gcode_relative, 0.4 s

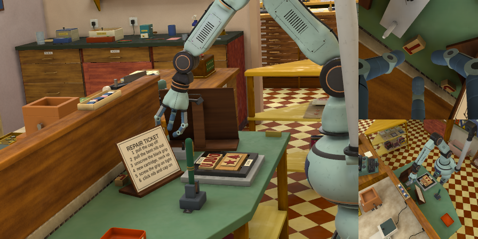R 550 21 123, 32 2 -95, -24 97 -6, 39, tips 0 -28 147, 24 14 146, -23 14 146. Base. Camera -140 1678 650, 35 -90 -26, -94 -34 -8

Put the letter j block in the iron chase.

G91 G1 X76.0 Y46.0 Z-24.9 A2.3 B0.7 C13.3 S40.2
